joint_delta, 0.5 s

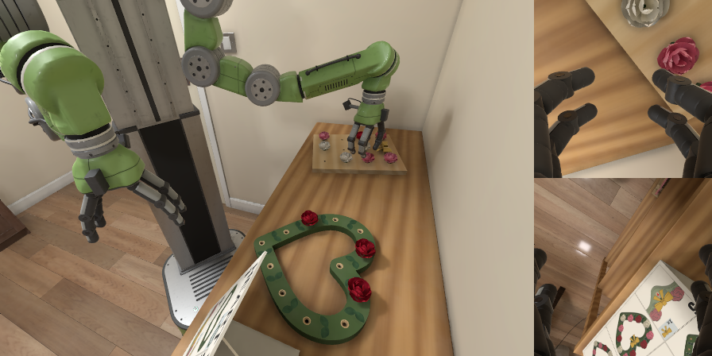R joints -16 -46 96 68 107 163 51, 387 -106 209, 0 0 -100, 31 95 0, 126, tips 18 -74 147, 18 74 147, -18 74 147, -18 -74 147. L joints 55 -15 71 49 49 -133 -85, 323 540 110, 1 -1 -100, -20 98 -1, 49, tips 19 32 147, 18 -32 147, -18 -32 147, -18 32 146. Torso joints 741. Base. Camera 789 -28 512, -73 34 -58, 48 87 -8

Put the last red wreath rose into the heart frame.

R500501500499500500500500 L655631406453479519325500t500500500i500500500m500500500r500500500 B500500500
